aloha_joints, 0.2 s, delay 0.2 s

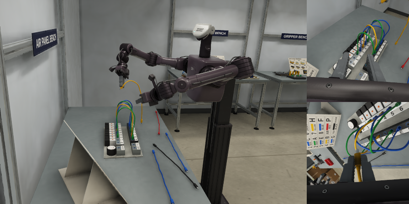R joints 91 36 -71 79 -77 23 -10, 577 -46 339, 5 66 -75, -48 -64 -60, 12. L joints 13 113 -27 111 -4 47 -96, 498 311 346, 44 -76 -47, -87 -50 0, 33. Torso joints 772. Base. Camera 678 1581 742, -18 -94 -30, -98 17 5
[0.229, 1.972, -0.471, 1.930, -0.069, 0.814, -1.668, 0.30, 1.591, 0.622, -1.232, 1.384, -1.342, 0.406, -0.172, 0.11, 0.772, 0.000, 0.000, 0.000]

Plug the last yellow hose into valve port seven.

[0.230, 1.973, -0.469, 1.930, -0.070, 0.814, -1.666, 0.30, 1.620, 0.701, -1.388, 1.399, -1.247, 0.500, -0.217, 0.00, 0.771, 0.000, 0.000, 0.000]
